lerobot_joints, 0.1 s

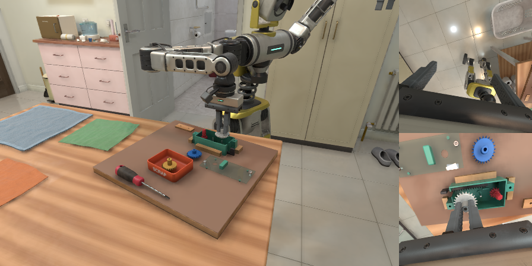R joints 89 113 -85 132 -87 93 -91, 228 -427 1026, 0 0 -100, -94 -35 0, 13. L joints -21 147 49 71 139 -114 28, 386 265 1375, 0 0 -100, 0 -100 0, 110. Torso joints 463. Base. Camera 733 -957 1400, -67 57 -47, 65 76 0
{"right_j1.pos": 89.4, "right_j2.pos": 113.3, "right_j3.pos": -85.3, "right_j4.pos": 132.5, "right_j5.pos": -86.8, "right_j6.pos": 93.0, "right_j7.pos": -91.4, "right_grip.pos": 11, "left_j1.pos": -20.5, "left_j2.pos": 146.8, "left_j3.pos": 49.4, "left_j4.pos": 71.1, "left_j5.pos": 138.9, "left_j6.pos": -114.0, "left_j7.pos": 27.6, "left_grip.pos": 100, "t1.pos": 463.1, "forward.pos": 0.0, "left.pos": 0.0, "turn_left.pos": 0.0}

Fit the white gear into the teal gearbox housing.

{"right_j1.pos": 88.3, "right_j2.pos": 113.3, "right_j3.pos": -87.1, "right_j4.pos": 132.5, "right_j5.pos": -88.3, "right_j6.pos": 90.6, "right_j7.pos": -91.0, "right_grip.pos": 8, "left_j1.pos": -20.5, "left_j2.pos": 146.8, "left_j3.pos": 49.4, "left_j4.pos": 71.1, "left_j5.pos": 138.9, "left_j6.pos": -114.0, "left_j7.pos": 27.6, "left_grip.pos": 100, "t1.pos": 463.1, "forward.pos": -0.1, "left.pos": 0.0, "turn_left.pos": 0.0}
